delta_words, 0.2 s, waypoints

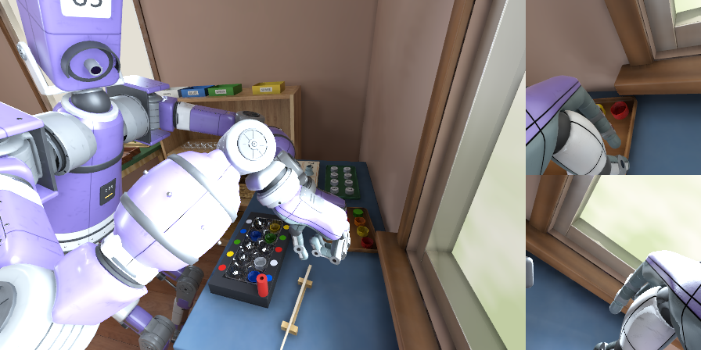R 71 310 287, 0 100 0, 97 0 -26, 22, tips 15 21 124, 16 73 126, 6 43 74, -10 40 66. L 145 422 458, 9 98 -16, -93 2 -36, 3, tips 15 -34 124, 16 -60 126, 6 -43 74, -10 -40 66. Base. Camera 492, -4 46 89, 100 8 0

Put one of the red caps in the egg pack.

R down 1 open 1t500500500i500500500m500500499r500500500 L right 47 down 1 away 20 tipnear 2 ccw 9 tipright 1 open 1t500500500i500501500m500500500r500500499
